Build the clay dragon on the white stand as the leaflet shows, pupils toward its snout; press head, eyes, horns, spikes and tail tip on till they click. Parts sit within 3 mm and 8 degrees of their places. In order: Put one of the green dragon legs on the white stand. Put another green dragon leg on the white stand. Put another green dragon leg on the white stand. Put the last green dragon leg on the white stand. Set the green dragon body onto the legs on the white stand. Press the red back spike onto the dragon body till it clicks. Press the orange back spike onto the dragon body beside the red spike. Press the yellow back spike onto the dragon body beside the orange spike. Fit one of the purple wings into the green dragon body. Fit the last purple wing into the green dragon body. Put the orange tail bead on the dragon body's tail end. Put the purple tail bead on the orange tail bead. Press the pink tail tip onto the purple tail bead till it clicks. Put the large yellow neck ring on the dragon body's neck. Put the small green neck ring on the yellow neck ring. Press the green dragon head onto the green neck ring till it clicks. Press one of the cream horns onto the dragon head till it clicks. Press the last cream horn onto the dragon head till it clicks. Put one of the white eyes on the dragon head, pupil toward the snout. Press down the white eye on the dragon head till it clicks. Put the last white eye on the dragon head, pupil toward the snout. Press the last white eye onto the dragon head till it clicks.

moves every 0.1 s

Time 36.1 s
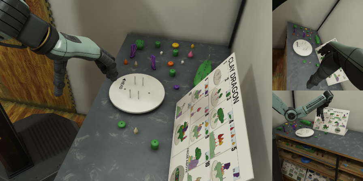C544 R467604374500600500582500557115t519487648i527625649m505626650r484626645e403579419

hold
B500500498
B500500493
B500500486
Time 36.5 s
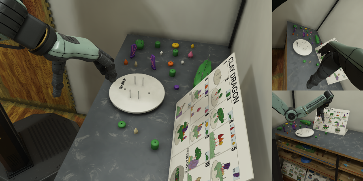C544 R466604372500600500583500556115t519487648i527625649m505626650r484626645e402579419

B500500480
R499500499 B500500473
B500500467
B500500461
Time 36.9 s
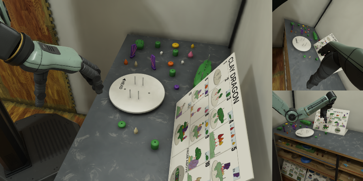C544 R457604362500600500588500548115t519487648i527625649m505626650r484626645e398579415

B500500456
B500500452
B500500447
R499500500 B500500443
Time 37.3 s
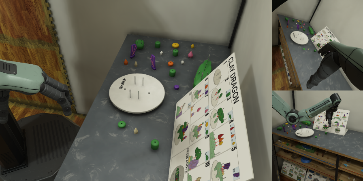C544 R440604347500600500594500534115t519487648i527625649m505626650r484626645e390579408

B500500440
B500500437
B500500435
B500500433
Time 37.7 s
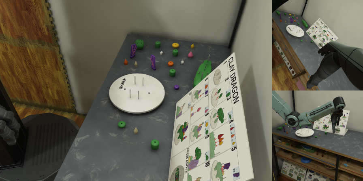C544 R414604331500600500599500515115t519487648i527625649m505626650r484626645e378579401

B500500433
B500500433
B500500433
B500500434
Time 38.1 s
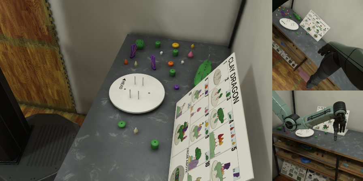C544 R385604321500600500600500494115t519487648i527625649m505626650r484626645e364579397

B500500437
B500500439
B500500442
B500500446
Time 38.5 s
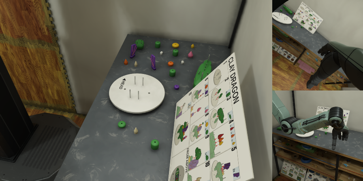C544 R358604317500600500597500475115t519487648i527625649m505626650r484626645e351579396

B500500450
B500500455
B500500460
B500500466
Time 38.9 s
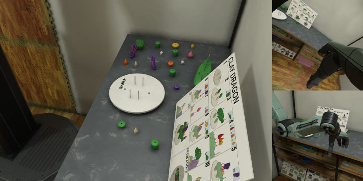C544 R338604317500600500593500463115t519487648i527625649m505626650r484626645e341579396

R501500500 B500500472
B500500479
B500500485
R502499500 B500500491
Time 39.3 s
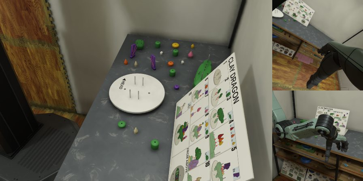C544 R329604318500600500590500457115t519487648i527625649m505626650r484626645e336579397

B500500498
B500500506
R500500500 B501500515
B502500524
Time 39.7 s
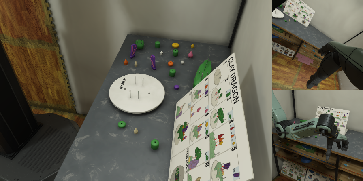C544 R333604317500600500591500459115t519487648i527625649m505626650r484626645e338579397

R501500500 B503500531
R502500500 B504500538
B504500545
B504500551
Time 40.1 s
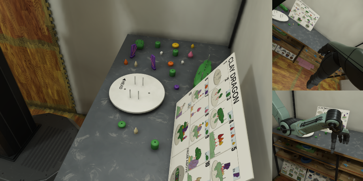C544 R354604316500600500596500471115t519487648i527625649m505626650r484626645e347579395

B505500555
B505500559
B505500562
R501500501 B506500565
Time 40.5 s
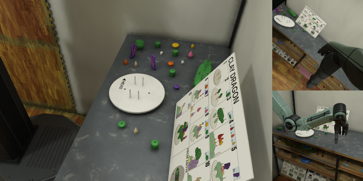C544 R383604318500600500599500489115t519487648i527625649m505626650r484626645e362579395

B506500566
B506500565
B506500563
B505500562
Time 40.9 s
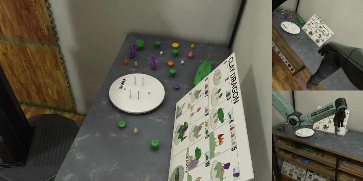C544 R415604327500600500600500509115t519487648i527625649m505626650r484626645e378579398

B505500559
B505500554
B505500548
B504500542
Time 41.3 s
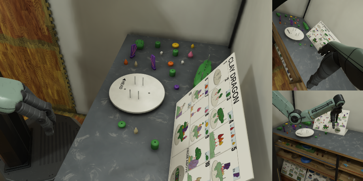C544 R438604339500600500597500525115t519487648i527625649m505626650r484626645e391579403

B503500536
R499500499 B502500529
B502500521
B501500512
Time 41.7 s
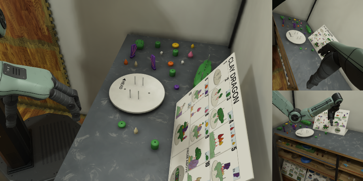C544 R449604346500600500594500533115t519487648i527625649m505626650r484626645e398579406

R499499500
hold
R499500499
hold
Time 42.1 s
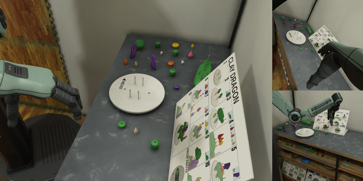C544 R449604346500600500594500533115t519487648i527625649m505626650r484626645e398579407

hold
hold
Rm500498500
Ri497500500m500477498r500488501
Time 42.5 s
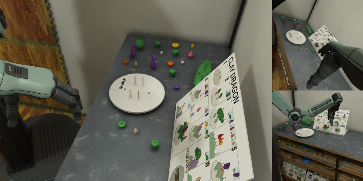C544 R449604346500600500594500533115t519487648i527625649m505623650r484626646e398579407

Ri495500500m501448482r500451492
Ri493500499m502437455r502431465
Rm502456451r503443438
Rm502482466r504475447
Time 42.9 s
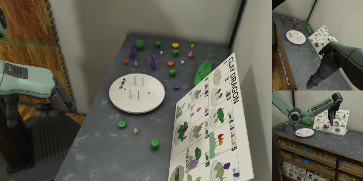C544 R449604346500600500594500533082t519487647i520621650m507555602r487549596e398579406

Rm501496487
Rm500498492r500500492
Ri500501500m500500495
R504503506500499500500t500503501i500497500m500500496
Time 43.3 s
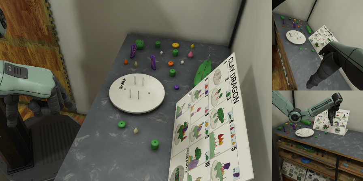C544 R449604346500600500594500533081t520487648i520621650m508552590r487549580e398579407

R511507515500496500500t500507501i500493500
R520513525500494500500t500510501i500491500
R526517532500492500500t500511500i500491500
R529519537500491500500t500510500i500491500
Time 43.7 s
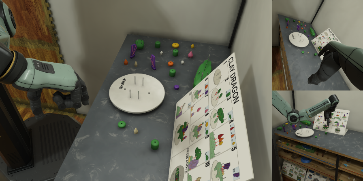C544 R458611357500600500590500543062t520500649i520609650m508552590r487548580e402583413

R529519538500491500500t500510500i500490500
R529520538500491500500t500510500i500489500
R529520538500491500500t500511500i500489500
R529520537501490499500t500511500i500489500
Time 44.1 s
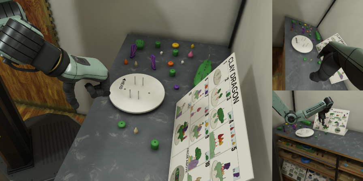C544 R472620374499600499583501555042t520513649i520595650m508552589r487548580e407588422

R529521537501487499500t500510500i500490500
R528524535500488500500t500510500i500495500
R526527533500492500500t500510500i500495500
R519526525500495499500t500502499i500494499r500500499
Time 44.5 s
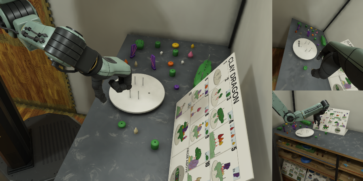C544 R484631389499600500574501568025t520525649i520587650m508552589r487549580e412589429

R511523515500496499500t501515497i502480496m500500497r500500497
R505515507t500501500i500499500m500500501r499500500
R501506502t500501500i500501500m500500501r500500501
Rt499496502i498509502
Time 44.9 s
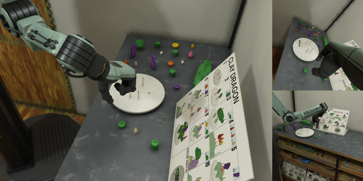C544 R486636392500600500572500570019t520529648i521581649m508552589r486548579e413590431

Rt500499501i499504501
hold
R500500500
R502501502
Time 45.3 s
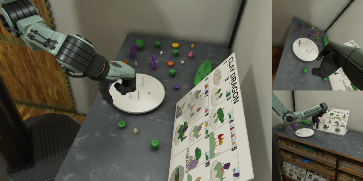C544 R486636392500600500572500570021t520528649i520584650m508552589r487549580e413590431

R509502511
R516504522500501500500
R524506532500502500500
R529508538500503500500
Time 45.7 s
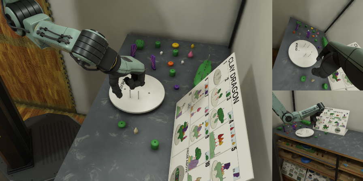C544 R495639403499600500573500568021t520528649i520584650m508552589r487549580e414591436

R531508540500503500500
R531508541500503499500
R531509541500503499500
R532509542500502499500
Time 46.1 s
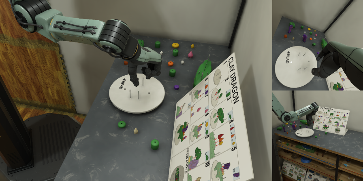C544 R509643420499600500576501565021t520528649i520584650m508552589r487549580e418593444

R532508541500502499500
R532508541500503499500
R531508541500503499500
R531509541500503499500
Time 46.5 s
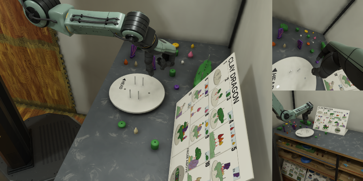C544 R523647439499600500579501562021t520528649i520584650m508552589r487549580e424591450

R532510541501504499500
R531511540500504499500
R530515539500503499500
R527518535500502498500
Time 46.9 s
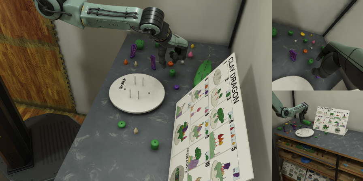C544 R537653456499600500581501558021t520528649i520584650m508552589r487549580e433588456

R519519524500502498500
R510517514
R504509505
hold
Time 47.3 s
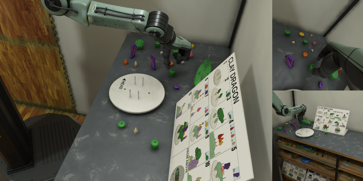C544 R542659461500600500582500557021t520528649i520584650m508552589r487549580e437585458

R500500499
hold
R500502500
R500507499
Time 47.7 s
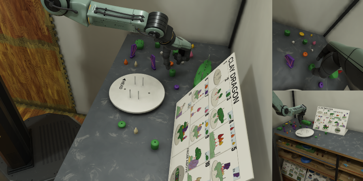C544 R542660461500600500582500557021t520528649i520584650m508552589r487549580e437585458

R500512499
R500515499
R500515500
R500512500
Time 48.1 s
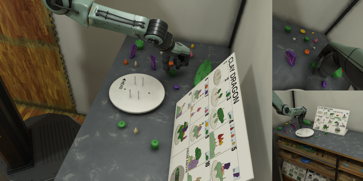C544 R542666461500600500582500557021t520528649i520584650m508552589r487549580e439584458

R500510500
R499507500
R500504500
hold
